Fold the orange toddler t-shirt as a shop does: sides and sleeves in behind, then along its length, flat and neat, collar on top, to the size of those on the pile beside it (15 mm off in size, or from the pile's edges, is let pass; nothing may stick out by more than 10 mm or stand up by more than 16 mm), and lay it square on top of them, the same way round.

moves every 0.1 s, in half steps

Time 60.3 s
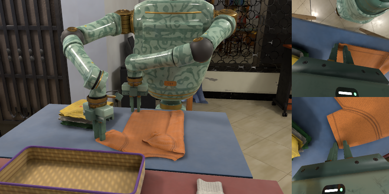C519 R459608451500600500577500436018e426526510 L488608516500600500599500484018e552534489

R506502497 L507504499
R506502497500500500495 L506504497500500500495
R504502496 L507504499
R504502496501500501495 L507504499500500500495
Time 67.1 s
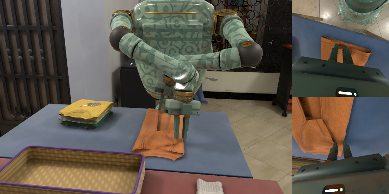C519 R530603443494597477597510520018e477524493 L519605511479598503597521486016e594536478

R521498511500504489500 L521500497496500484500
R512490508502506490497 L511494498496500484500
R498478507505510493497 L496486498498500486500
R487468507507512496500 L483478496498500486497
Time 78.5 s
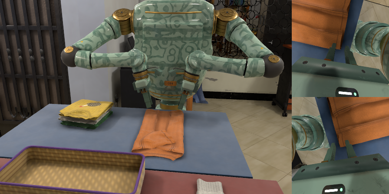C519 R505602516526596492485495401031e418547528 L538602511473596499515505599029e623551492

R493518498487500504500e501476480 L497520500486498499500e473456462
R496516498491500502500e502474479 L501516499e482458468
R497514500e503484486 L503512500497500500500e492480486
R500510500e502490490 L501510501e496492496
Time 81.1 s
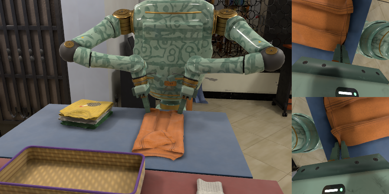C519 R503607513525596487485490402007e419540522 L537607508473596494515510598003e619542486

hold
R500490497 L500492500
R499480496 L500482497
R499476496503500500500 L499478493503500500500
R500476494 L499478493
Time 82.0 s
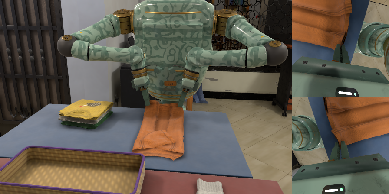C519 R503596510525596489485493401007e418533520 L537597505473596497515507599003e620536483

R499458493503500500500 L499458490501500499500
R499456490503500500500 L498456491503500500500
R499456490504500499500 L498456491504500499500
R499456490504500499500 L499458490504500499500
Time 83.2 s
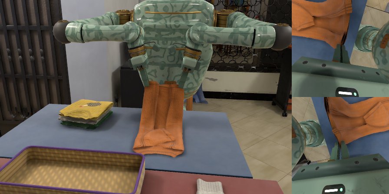C519 R502573501526597497485501401007e416519517 L536573496474597505515499599003e621521480

R496480466504500499500 L496480466503498500500
R496482466 L494480464503498500500
R495490462 L495490462501500499500
R493498457503500500500 L493500457501500499500
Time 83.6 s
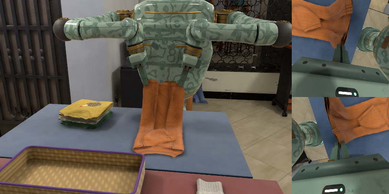C519 R501569493526596500485504401007e417517516 L534569488475596508515496599003e620519480

R491504454 L493504454503500500500
R492504456503500500500 L492504453503500500500
R493504454501500499500 L493502454503500500500
R493502457501500499500 L493502457501500499500
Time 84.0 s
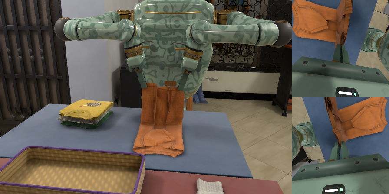C519 R499570483527596502485506401007e419516514 L533570478475596510515494599003e619518479

R495502474 L495502474
L499500493500500500500
L501498501
hold
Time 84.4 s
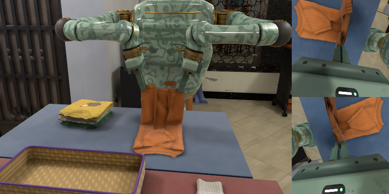C519 R498570479527596503485507401007e420516513 L532570474475596510515493599003e618518479

hold
hold
R500498500
hold
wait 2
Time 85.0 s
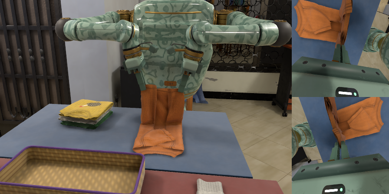C519 R498570479527596503485507401007e420516513 L532570474475596510515493599003e618518479

R498506486503500500500 L499506487503500500500
R497514473 L497514473
R496518466503500500500 L494518464504500499500
R493518466503500500500 L494518464
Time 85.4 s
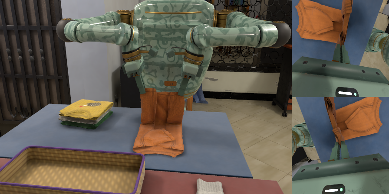C519 R498572474527596504485509401007e422517512 L532573469476596513515491598003e616519478

R494516467504500499500 L496516466503500500500
R494516467 L496516466503500500500
R496518466503500500500 L496518466
R496518466503500500500 L496518466501500499500
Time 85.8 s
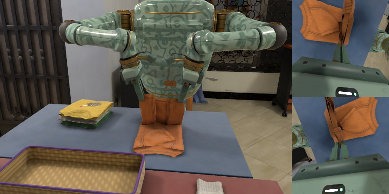C519 R497576468528596507486511402007e425519509 L531576463476596515515488598003e612520477

R496520466503500500500 L496520466503500500500
R494524467503500500500 L496522466503500500500
R494526467 L496526466503500500500
R494526467501502499500 L496526466
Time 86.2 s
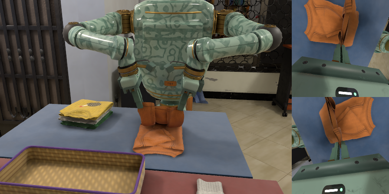C519 R496581460528596510486514402007e430521506 L530581454476596518515486598003e607522476

R496524466503500500500 L494526467503500500500
R496524466503500500500 L496524466
R496526466503500500500 L496524466503498497500
R494526467503500500500 L496524466
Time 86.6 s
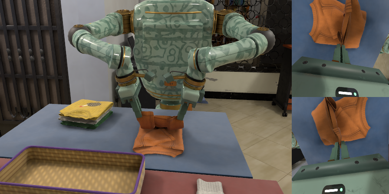C519 R495587452528595512486517402007e436523503 L529587447477595520515483597003e601525476

R494524470503500500500 L497524470503500500500
R497522473501500499500 L497522473503500500500
R498522474501500499500 L498522474
R497522476503500500500 L495522474501500499500
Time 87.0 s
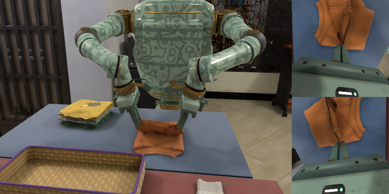C519 R494591447529595514486519403007e443526500 L528592442477595522515481597003e594527476

R495524474 L497522473503500500500
R497522476503502500500 L497520476
R498512486 L498512486
R499502496
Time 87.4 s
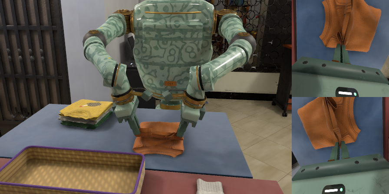C519 R493596441529594517485522404007e451528498 L527596436477594524515479597003e586529477

hold
L501498501
hold
hold
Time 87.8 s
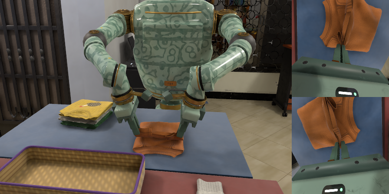C519 R493596441529594516485521403007e451528498 L527596436477594524515479597003e586529477

R499508490496500501500 L499508490497500500500
R498516480491500502500 L497516481493500501500
R497522476490500501500 L497522479490500501500
R498520477490500501500 L497518479490500501500
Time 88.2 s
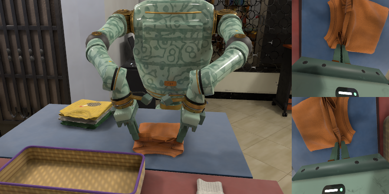C519 R493599437528595512485517403007e453529497 L527599433477595520515483597003e583530477

R499514484493500501500 L496514484493500501500
R499510490496500501500 L499510490494500500500
R499508493496500501500 L499508493
R499508496496500501500 L499508496497500500500
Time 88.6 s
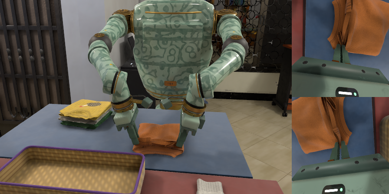C519 R493602434528596508485512402007e456531497 L526602430476596516515487598003e581531478

R499508496496500501500 L499508496496500501500
R499506496 L499506496
R500504497
L500500500
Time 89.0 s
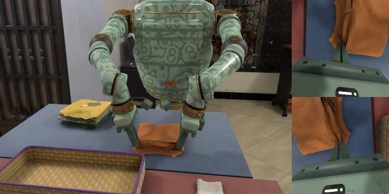C519 R493603434527596507485511402007e457532497 L526604429476596514515489598003e580532478

hold
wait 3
R500498497494500500505 L500498497496500501510
R499496493492500500512 L499498493491500502516
R499496493490500501500 L499498493490500501500
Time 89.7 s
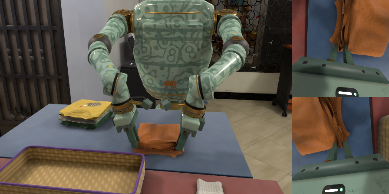C519 R492603433527596504485508401019e455532497 L526604428475596512515492599019e582532478

R499496493490500501500 L499498493490500501500
R498498489489500502500 L499498487487500501500
R495498483486500502500 L498498483486500502500
R498498480483500502500 L497498481484500504500
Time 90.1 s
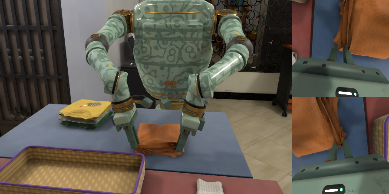C519 R492603430526597496485499401019e452532498 L526603425475597503515501599019e585532478

R498498480483500502500 L497498481484500504500
R497496481484500504500 L498496480483500502500
R497496481486500502500 L497496481486500502500
R498496480486500502500 L497496481486500502500
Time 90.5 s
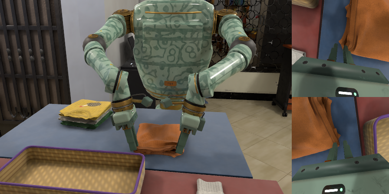C519 R491603426524596484485488402019e450532499 L525603421473596492515512598019e587533477

R496494484486500502500 L498494483486500502500
R494476500493500501500 L506476500493500501500
R492456518503500500500 L512456516503500500500
R495444527507500499500 L516446523507500499500
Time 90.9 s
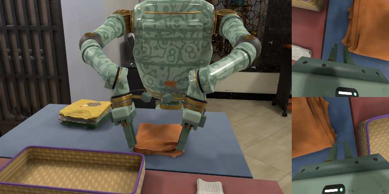C519 R490598425523595480486483403019e445530500 L526598420472595487515517597019e592530477

R493448531507500499500 L517448528507500499500
R493462542507500499500 L520464536507500499500
R492478553509500498497 L522480548510500499500
R492486559509500498500 L525486553510500499500
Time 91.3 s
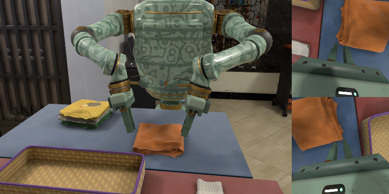C519 R489591432524596484485487402019e437525503 L529591426473596491515513598019e601525476

R491486558509500498500 L527486554507500499497
R491486558507500499500 L527488554507500499500
R492488559507500499500 L527488554509500498500
R492488559507500499500 L525488553509500498500
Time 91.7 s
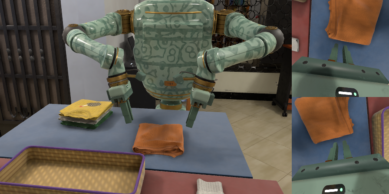C519 R487588446525596489485493401016e428522508 L536588439474596497515507599016e611523477

R492490553507498499500 L523488549507500499500
R494494535507498499500 L516492532506500500500
hold
hold
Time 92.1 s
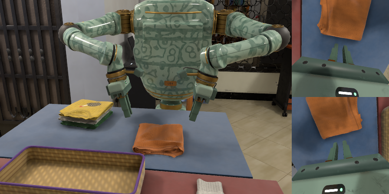C519 R485586454525596493486497401016e424522511 L539586446474597500515504599016e616522479

R500498500500500500500
hold
hold
R504502504499492501500 L486510491499500496497
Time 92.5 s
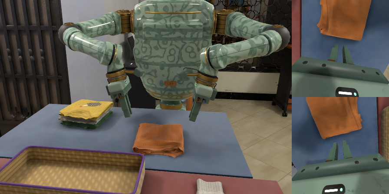C519 R485586454525596493486497401016e424521511 L539586445474597501515503599016e616522479

R505504509498484504500 L471520478498500491495
R505504512497478506500 L464524473496500490500
R508502512496476504500 L464524473496500490500
R509502513496474504500 L466524474496500490500
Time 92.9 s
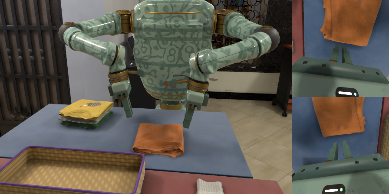C519 R486587455524597495498495400016e424521510 L533591441479598499515504599011e604524476

R508504514497472506500 L466522474496500490497
R508504514497470506500 L464522473496500490500
R509504516497470506500 L467524473496500490500
R511506517495468507500 L478532476493498490500
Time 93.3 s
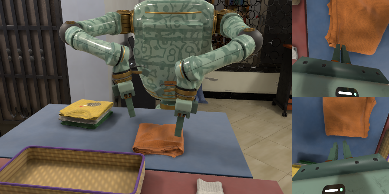C519 R488588458521598497519493402016e425520509 L526596435487599498515504599006e590525476

R511506517495466507503 L492538480492498491500
R511504517495466507500 L499530484
R511504517495466507500 L501518486
R511504517495464507500 L499510487497500500500
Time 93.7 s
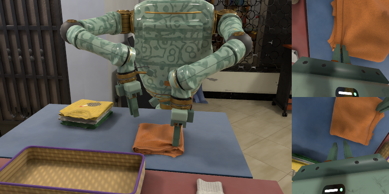C519 R490590462516599498545491411019e427518508 L524603431492600494515507599006e583528477

R511506517497464508500 L499510487
R511506517495464507500 L498512486
R512506519495464507500 L499510487499500501500
R512508516495464507500 L500506492
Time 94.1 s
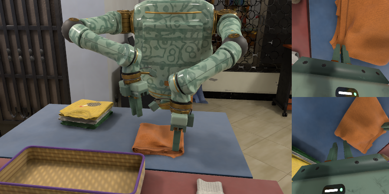C519 R493591466512599499568491427019e429517506 L523605428492599494515508599006e580530478

R514510512494464508500 L500500497
R514512509494464508500 L499486501
R512512508495466510500 L497470503
R512512508497468508500 L497462503
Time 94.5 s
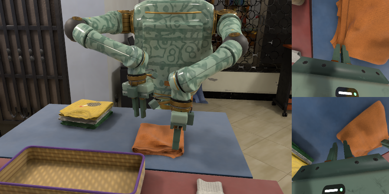C519 R495593467507600497583493445019e433516504 L523604428492599493515508599006e580528477

R512510508495470507500 L496462504
R512510508494472505500 L480476508499500501500
R511510506495472507500 L460492512498500504500
R510510505495474507500 L451500515498502504500
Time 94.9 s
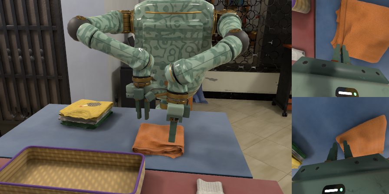C519 R498596469502600495594497467019e436515502 L519598429490599492515509599006e579526477

R510508505495476507500 L456502514498502504500
R508508506497478506500 L473510509498500504500
R508510506496480504500 L489520502
R506522503 L497524497
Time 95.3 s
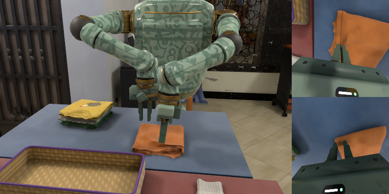C519 R499598470499600492599500484019e439514500 L512600431488599492515510598006e575528478

R501536501500496500500 L497522497
R499536501 L497522497
R501528501500500500500 L499522496
R501516501
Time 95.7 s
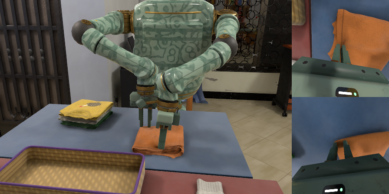C519 R500605470499600492599500485019e440519500 L512605430488599492515510598006e571531480

R500502503
R499474501 L504484502
R506452500 L510470502
R531454498 L514460503
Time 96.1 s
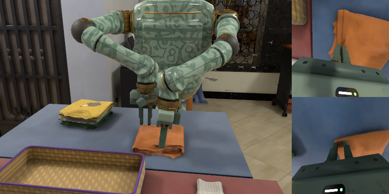C519 R499602470499600492599500485019e440516500 L512604430488599492515510598006e573529479

R558476498 L513460505500498500504
R565492494 L517472504503492500500
R561504495 L523486501504486502500
R537520499 L525492501506482503503
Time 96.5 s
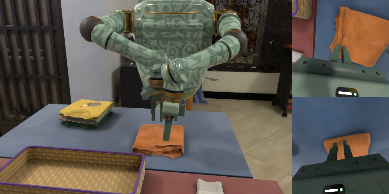C519 R512598469498600492599501485019e450516496 L516597430488599492510509599009e579526477

R514534501 L527492503506482503506
R501538501 L527492503507482502500
R499530501 L527492503507482502500
R499516501 L525492501506482503500
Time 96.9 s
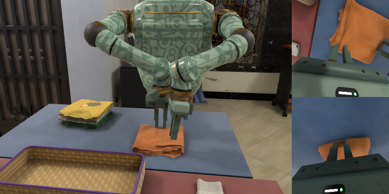C519 R514605469498600492599500485019e453520496 L522596431487599495496505600015e586525476

R500500500 L527492503506480503505
R500472500 L527492503506480503500
R500450500 L525494501506482503500
R500460500 L515496502
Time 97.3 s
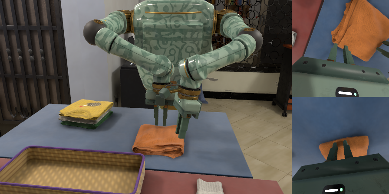C519 R514601469498600491599500485019e452517496 L528594430485599497482501598020e592525475

hold
hold
hold
hold
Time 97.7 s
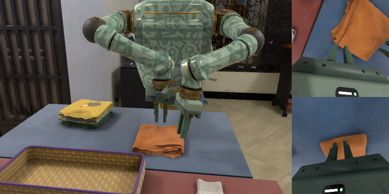C519 R514599469499600492599500485019e452516496 L528594431485599497481500598020e593525475

R500498503
R514496501497500500500 L500498500501494499500e497508503
R541492497494500500500 L503498500501486499500
R562492497493500501500 L506498500503482500500
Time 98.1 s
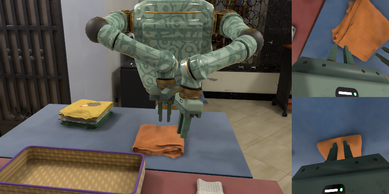C519 R519598468499599489599500485019e455516495 L528594431486599497475499597020e592526476

R570496496491500502500 L508498500503478500500
R553510495491500502500 L507498499504474499503
R526530498 L506496500504472499500
R506538503 L506496500504470499500
